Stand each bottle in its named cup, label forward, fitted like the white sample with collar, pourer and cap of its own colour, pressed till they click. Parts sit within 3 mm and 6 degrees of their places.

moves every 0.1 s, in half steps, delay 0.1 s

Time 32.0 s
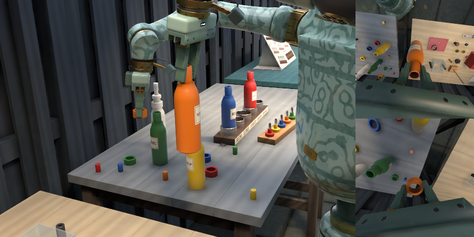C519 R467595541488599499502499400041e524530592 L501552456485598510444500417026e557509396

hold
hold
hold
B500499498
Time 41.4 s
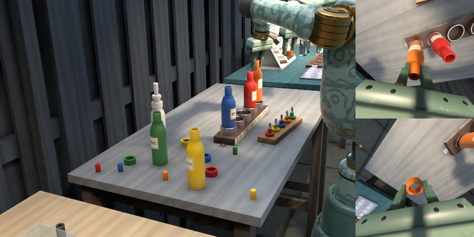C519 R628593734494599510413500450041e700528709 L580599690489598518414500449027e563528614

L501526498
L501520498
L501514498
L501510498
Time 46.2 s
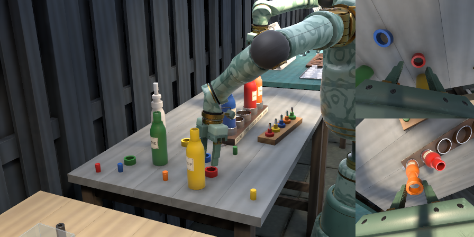C519 R581593691491599509428500430041e656527697 L518642544489599494549500413058e553546496

L499510497
hold
L502498501
hold
hold
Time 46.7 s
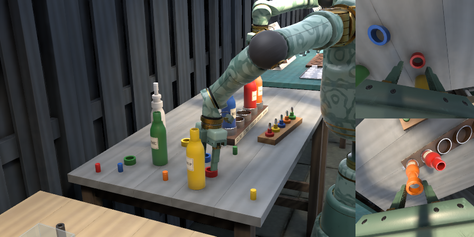C519 R581593691491599509428500430041e656527697 L517644543489599494549500413058e552546497

hold
hold
R502500501
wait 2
R500498500
L502500501500500500510
R504502502 L506500501
R507508504 L513504500
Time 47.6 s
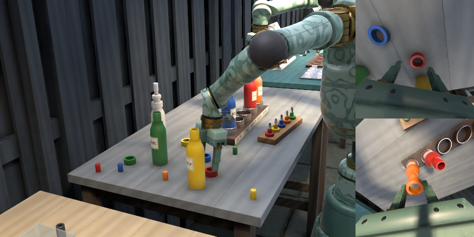C519 R581593691491599509428500430041e657527697 L517644543489599494549500413068e552546497

R507512504 L514508498
R504512502 L512514499
R502514501 L506520501
R501516498 L502524501
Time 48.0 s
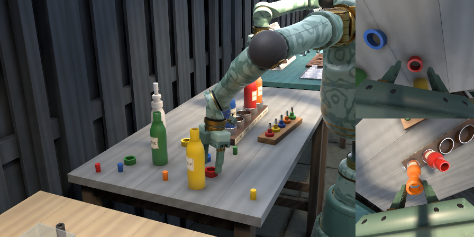C519 R582596692491599509428500430041e657529697 L520647543489599494549500413068e551546498

R501520498 L500518500
R501528498 L500512500
R502542501 L500506500
R501546503
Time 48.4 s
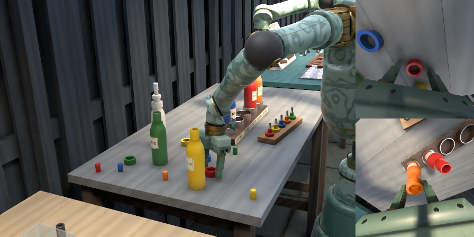C519 R582599692491599509428500430041e657530698 L520650543489599494549500413068e549546499

R500530500
R501518498
hold
hold
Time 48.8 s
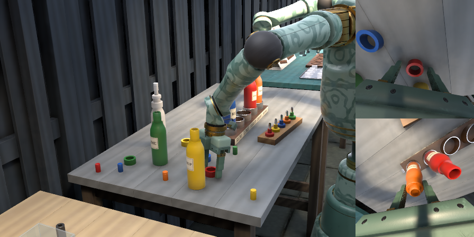C519 R582605692491599509428500430041e656534698 L520650543489599494549500413068e549546499

hold
R500500500500500500500
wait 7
R500500500500500500516 L500500500500500500460
L500500500500500500460
L500500500500500500460
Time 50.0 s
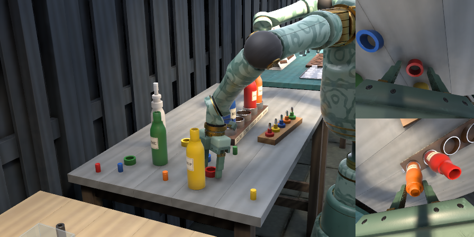C519 R582605692491599509428500430053e656534698 L520650543489599494549500413059e549546499

L502498501500500500490
L502498501500500500490
R503498499 L500494500500500500490
R503496499498500499500 L501484498
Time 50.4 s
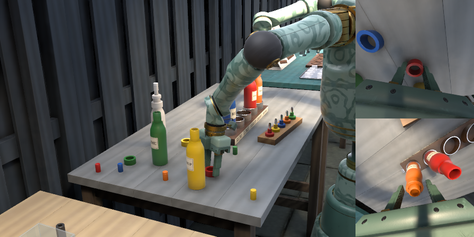C519 R582605692491599509428500430057e656534698 L520650543489599494549500413041e549546500

R502488501 L503466504500502500500
R500478500 L507450512500504500500
R503468499 L517444533500512500500
R503462499 L529448559500520500500
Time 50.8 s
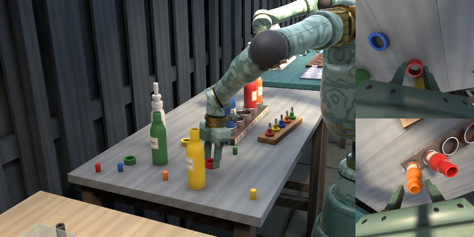C519 R582601692491599508428500430057e657532698 L521641547489599495546501411041e553545496

R505458503500498500500 L538452577500526500500
R512462503500496500500 L545454586500530500500
R521470502502494501500 L549454586500532500500
R535482501502492501500 L554454586500532500500
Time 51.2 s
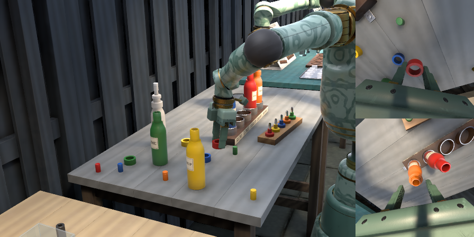C519 R584594692491599509430499429057e658528698 L528632562487599497529501404041e550545499

R546492502502490501500 L556454585500532500500
R555502507500488500500 L556454585498532499500
R557514506500488500500 L554454584499532497500
R556526505502488501500 L554454584501532498500
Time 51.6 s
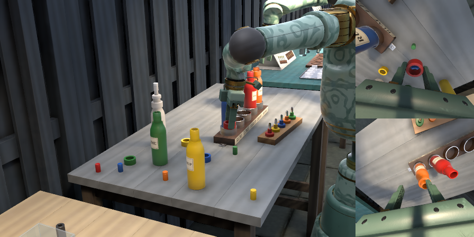C519 R593593693489599509435500424057e667526702 L540623580487599499506500400041e542545510

R552538503502488501500 L556456585500532500500
R547544503499490502500 L558460586500532500500e462480601
R547546505499490502500 L557462588501532498500e469476605
R547546503500490500500 L557462588501532498500
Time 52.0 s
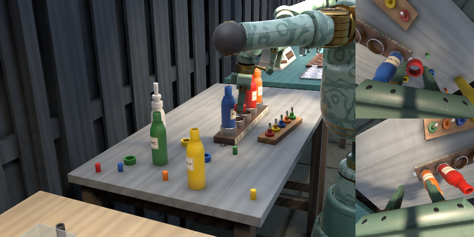C519 R605602694487599509443500418057e680530707 L552613600488599502480500402041e531541534

R547546503502490501500 L557464588500532500500
R548548501502490501500 L555464589502534501500
R547546503501488503500 L551464592501534498500
R547546503499488502500 L547462594501532498500
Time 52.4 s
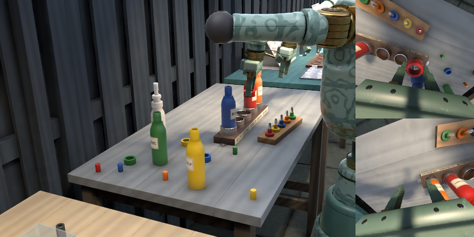C519 R614611695486599509448500414057e686534709 L562606617488599505459500409041e530538552

R547546503499490502500 L543462594501532498500
R547546503502490501500 L538464596503534499500
R544544501502490501500 L532464598503534499500
R539540501501492503500 L525462599502532501500
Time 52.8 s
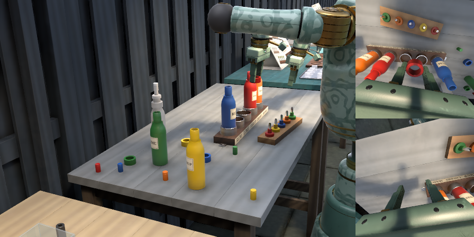C519 R623621696484598508456500410057e695539710 L571599637491599507439500421041e533533573

R535534501499492502500 L515464601502532501500
R529528501500494500500 L506470605502534501500
R520520501500496500500 L498482599502532501500
R513512502 L488494588502528501500e530530552
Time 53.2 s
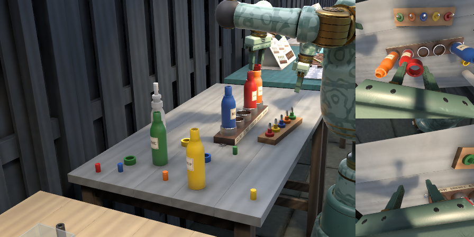C519 R630628696483598507460500408057e701542710 L574592659493599509422500438041e540532590

R506506501500498500500 L486506565503520499500e522532537
R503502499 L488516539502512501500
L492514516502506501500
L496508505
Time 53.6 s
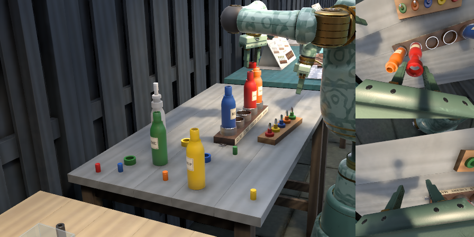C519 R631630697483598507461500408057e703543710 L572594671494599510414500449041e546537599

L496502498502500501500
hold
hold
L500504500
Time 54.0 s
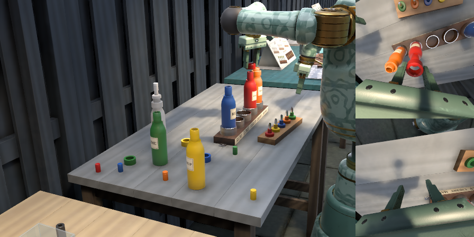C519 R631629696483598507461500408057e703543710 L571594671494599511414500449041e546538599

L499512502
L499518502
L499518502
L500522500
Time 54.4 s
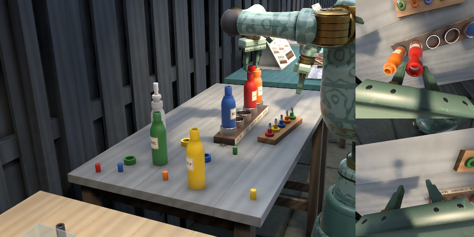C519 R631630696483598507461500408057e703543710 L571597672494599511414500449041e546539599

L501526498
L500528500
L500530500
L500528500
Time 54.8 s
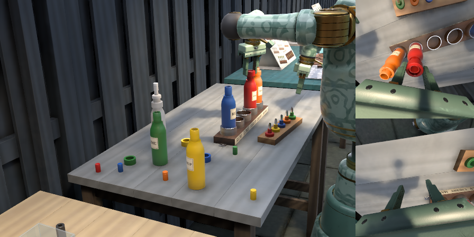C519 R631629696483598507461500408057e703543710 L571603672494599511414500449041e546542599

L501522498
L501514498
hold
hold
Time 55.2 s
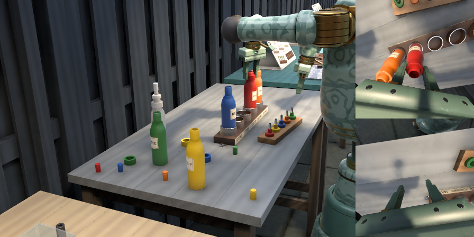C519 R631629696483598507461500408057e703543710 L571606672494599511414500449041e546545599

L500500500
hold
hold
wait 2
R500498500500500500481 L500500500500500500516
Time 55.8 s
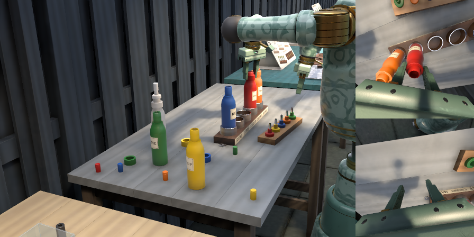C519 R631629696483598507461500408057e703543710 L571606672494599511414500449041e546545600

hold
hold
hold
R499500497 L501494498
R498500495 L501486498
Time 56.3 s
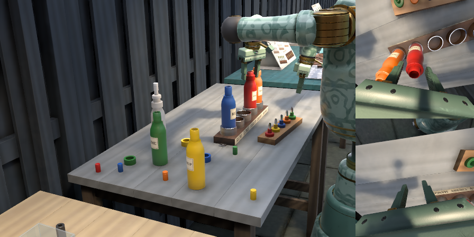C519 R631629696483598507461500408038e703543710 L571606672494599511414500449057e546545600

R495498488 L499470497
R492498480500498500500 L500448496
R485496471502496501500 L497438488500504500500
R480496464502494501500 L489446472500510500500
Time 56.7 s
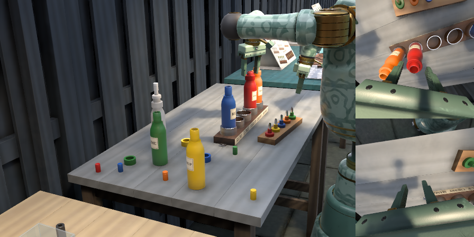C519 R630629694483598507462500408038e701543710 L571600671494599511414500449057e546541599

R475496456500494500500 L478466449498516499500
R470496448498494499500 L465484425498524499500
R468494442500492500500 L459496406498530499500
R465494439500492500500 L454500398496534500500
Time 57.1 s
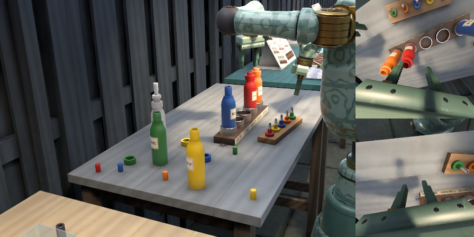C519 R625629686482598506466500406038e693544710 L567592662495599511409500459057e540537589

R465494439500492500500 L454500393496534500500
R465494439500492500500 L454502393496534500500
R465494439499492502500 L454502393496536500500
R465496439499492502500 L454502393496536500500
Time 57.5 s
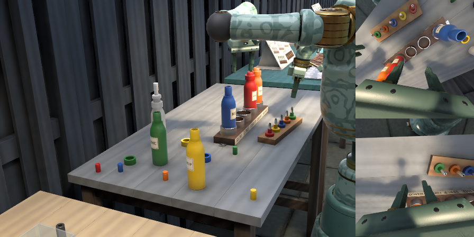C519 R617628673482598506471500404038e681545708 L558592640498599510402500483057e531539567

R465496439500492500500 L452502392496534500500
R465498439500490500500 L452500392496534500500
R465498439500490500500 L452502392496536500500
R465498439500492500500 L454504393495536502500
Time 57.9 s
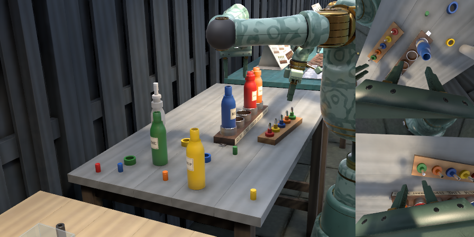C519 R609627658481598504478500402038e665546703 L547592615501600508401500511057e531542537

R465498440500492500500 L454506393496534503500
R465500439500492500500 L454508393496534503500
R465500439499492502500 L452510392495534502500
R465500439499492502500 L452510392495534502500
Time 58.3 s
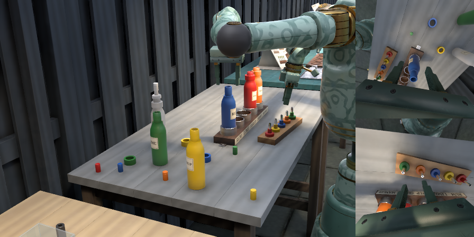C519 R602627647482598504483501401038e655547697 L539593596502600507406500533057e536542520

R465498439500492500500 L454510393497534501500
R465498439500492500500 L453508395496534503500
R465498440499492502500e458514457 L452508394496534503500
R465500440499492502500 L453508395496536503500
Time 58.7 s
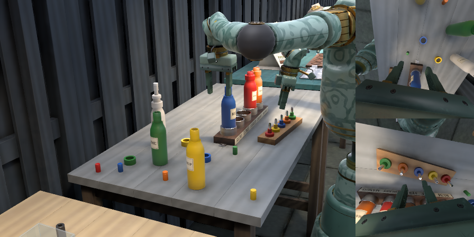C519 R595627634481598503489500401038e644548688 L529595574503600504417500555057e547541502

R465500440500492500500 L453508395496536503500
R465500439500492500500 L453508395496534503500e547500458
R466498441499492502500 L453508395496534503500e544506464
R469498445499492502500 L453508395496534503500e543504467
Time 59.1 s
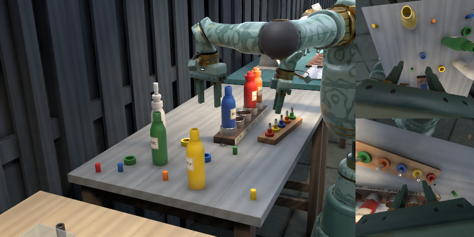C519 R587627621481598501494500400038e635550678 L519597551502600502433500574057e559539491

R473502451500492500500 L455508400498534504500e534504476
R477508460500494500500 L461512412498530504500e527508482
R485510472499496502500 L469518431498522504500e517514488
R492508485 L483522458496514503500e510510494
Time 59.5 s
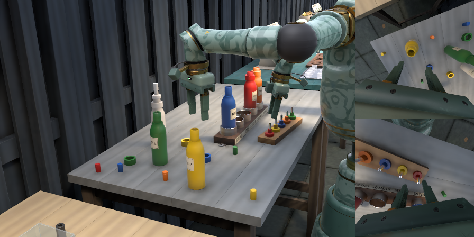C519 R581628611482598500500500400038e629552668 L510600531501600501453500588057e566541485

R496506494 L493520483
R499504497 L497512496499502502500
hold
L500498500500500500500
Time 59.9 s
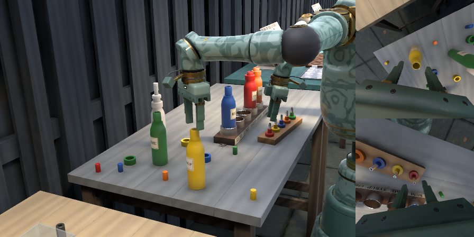C519 R580629609481598500500500400038e628553666 L507604525500600500459500591057e567542485

L502498501
hold
R499508502 L501504503
R495522502 L501516503
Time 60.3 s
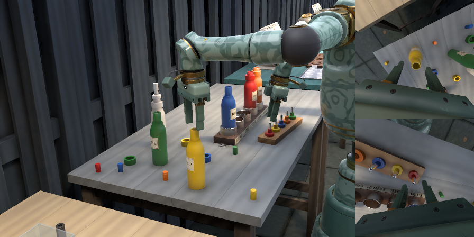C519 R580629609481598500501500400038e628553666 L507604525500600500459500591057e567542485

R493538501 L500528504
R495548502 L500536504
R498546499 L501536503
R500536500 L502528501
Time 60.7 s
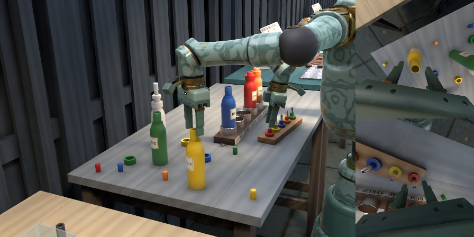C519 R578637609481598500501500400038e629558664 L507609526501600500459501591057e566542485

R500522500 L503516499
L503508499
hold
hold
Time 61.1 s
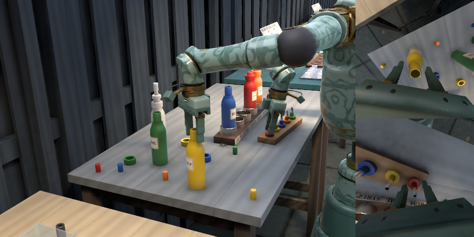C519 R578642609481598500501500400038e629561663 L507613526500600500459501591057e565543486

L500498500
R500500500500500500462 L500498500500500500460
L500498500500500500460
L500498500500500500460
L500498500500500500490
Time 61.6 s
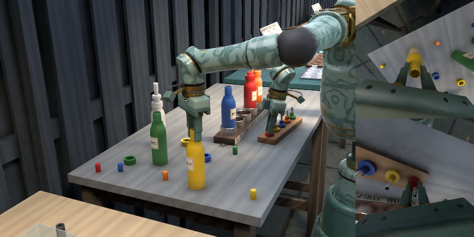C519 R578642609481598500501500400014e629561663 L507613526501600500459501591026e565543486

R503496499 L502494501500500500490
R503492499 L502486501500500500490
R502482501 L503470504502498501500
R502470501 L506454510500494500500
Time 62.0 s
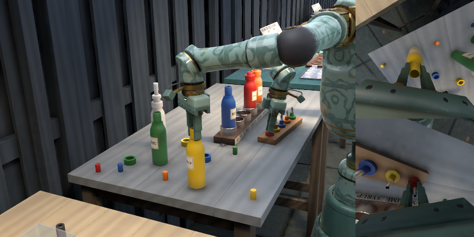C519 R578640609481598500501500400013e629560663 L507611526501600500458500591026e566542485

R501458503 L515450525500488500500
R500448504e499472511 L524462547500478500500e496498505
R497444514500502500500e503470517 L536476569500466500500
R494450530500506500500e506470523 L546482585502458501500
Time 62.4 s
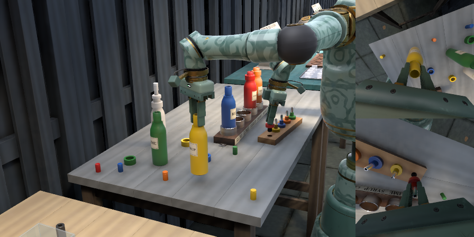C519 R578630610480598500500500400013e629554666 L512603535500600500444501583026e565541486

R493456550500508500500e513472533 L553484593502454501500
R495460564500510500500 L556482594501452498500
R501464572501512498500 L559482593501450498500
R507464572501512498500 L560484592501450498500
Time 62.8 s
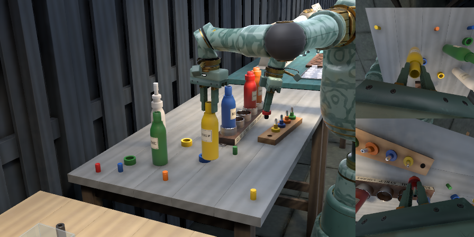C519 R577622621480598501494500400013e631549672 L521600552500600500422500563026e560540489

R516464572500512500500 L560484592501452498500
R520464572500512500500 L562482592503452499500
R526466570500514500500 L563482591503450499500
R529466568500514500500 L563482591501450498500
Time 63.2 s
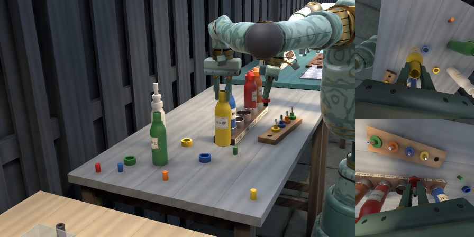C519 R580615636481598503485500401013e639543683 L534597571500600500405500532026e550540499

R532464567501512498500 L561484590501450498500
R535464566501512498500e551478542 L560482592501450498500e444510593
R537464565501512498500 L560484592501450498500e450502602
R538464563500512500500 L560484592501450498500e457496610
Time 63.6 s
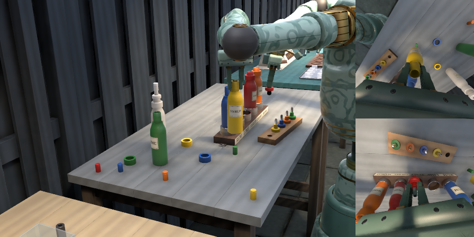C519 R587608650481598504476500403013e649538692 L546594590500600500400500496026e538543516

R540464564500512500500 L559488593503450499500
R541466562500514500500 L556492594503450499500
R541464562501514498500 L556496596501450498500
R539464561501512498500 L553498597501450498500
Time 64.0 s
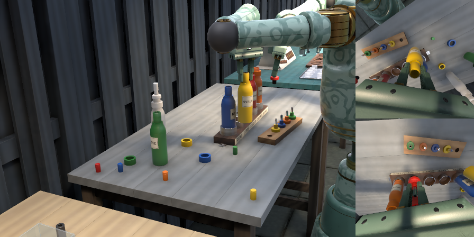C519 R596599665482598506466500406013e664532702 L559592612500600500410500457026e530541547

R538464563501512498500 L547498599500450500500
R538464563500512500500 L539498602501450498500
R538464563500512500500 L529496605503448499500
R536464562500512500500 L513496606503448499500
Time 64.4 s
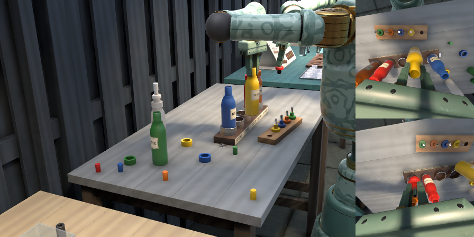C519 R603593677482598507459499409013e674528705 L567593631500600499428500431026e531538565

R532468558501512498500 L493498597502452501500
R523474549501510498500 L473502578502460501500
R516480535501508498500 L464506556502468501500e512512530
R512486521 L470512530503480499500e505520513
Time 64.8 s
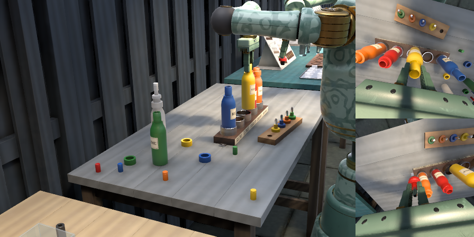C519 R609587688483598509452500412013e685525707 L565593650500600500453500412026e536536582

R507492512502502501500 L480514513503490499500e501512503
L492508503500496500500e500504500
R502498501
hold
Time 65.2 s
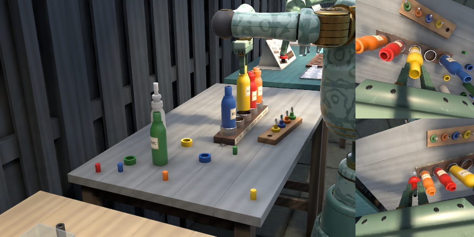C519 R610585691483598510451500413013e688524707 L562596652500600500459500409026e537538584

L498496499
hold
hold
L499496497
hold
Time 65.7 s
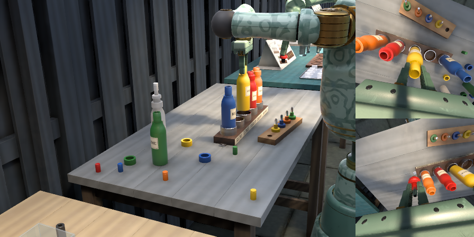C519 R610585691483598510451500413013e688524707 L561596652500600500459500409026e537539584

hold
hold
L503502499
L505508498
L505516498500502500500
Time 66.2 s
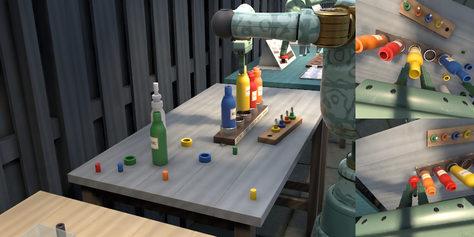C519 R610585691483598510451500413013e688524707 L561596652500600500459500409026e537539584

L503522499
L500528500
L500528500
L501524498
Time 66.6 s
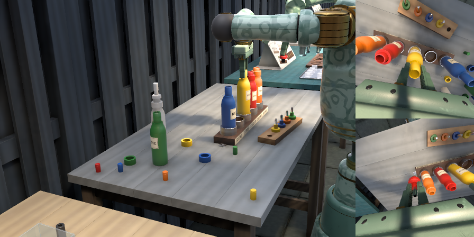C519 R610585691483598510451500413013e688524707 L562602652500600500458500409026e537543585

L501520498
L501516498
L501512498
hold
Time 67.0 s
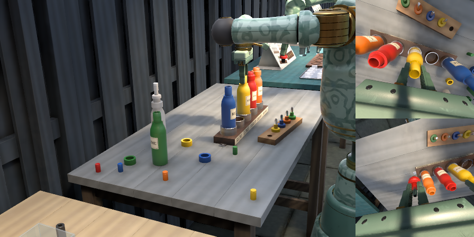C519 R610585691483598510451500413013e688524707 L562606652500600500458500409026e537545584

hold
L500502500502500501531
hold
hold
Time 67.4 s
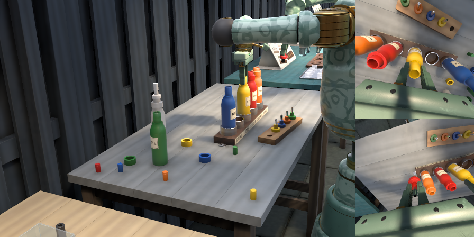C519 R610585691483598510451500413013e688524707 L562606652499600500458500409044e537545585

hold
hold
R497498496 L501490498
R494498495 L501476498
R487498494 L501456498
